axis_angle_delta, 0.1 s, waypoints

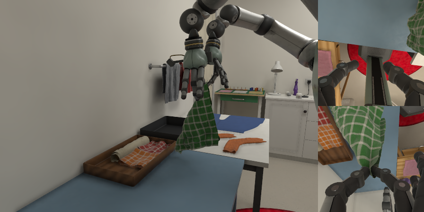R 511 -30 371, 4 37 -93, -99 13 1, 0, tips 0 -10 146, 23 78 145, 0 7 148, -23 78 145. L 487 154 347, -12 -3 -99, 8 -100 2, 41, tips 0 30 145, 23 -102 129, 0 -29 146, -23 -102 130. Camera 283 869 448, 43 -88 -19, -90 -44 0

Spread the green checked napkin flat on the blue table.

right position: -0.3 0.1 0.8; rotation: -0.64 0.11 -0.76 5.9; thumb: 0.0 1.5 -0.7; index: 0.0 0.0 0.0; middle: 0.0 -2.2 -1.1; ring: 0.0 0.0 0.0
left position: 0.0 1.5 -0.2; rotation: -0.02 0.55 0.83 8.4; thumb: 0.0 0.1 0.0; index: 0.0 -0.1 0.0; middle: 0.0 -0.1 0.0; ring: 0.0 -0.1 -0.1
